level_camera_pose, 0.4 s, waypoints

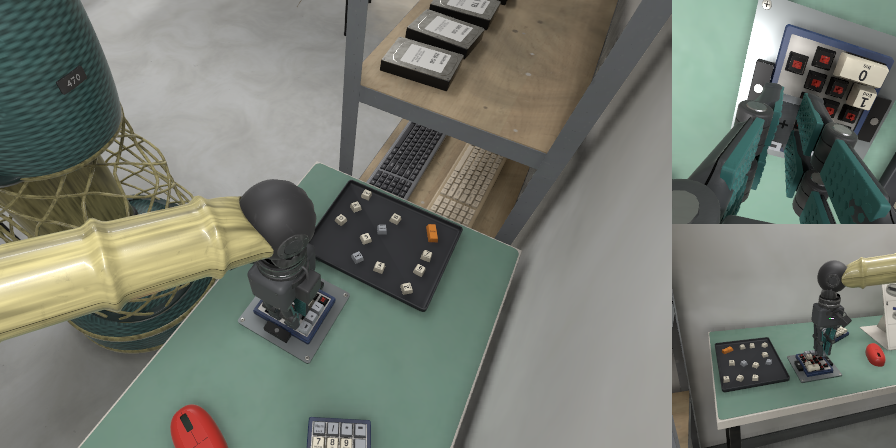R -54 594 264, 0 100 0, 50 1 87, 14. Camera 658, 3 81 58, 100 -3 0
R486648316500600500550501587014

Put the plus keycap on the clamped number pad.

R486652316500600500550500587000
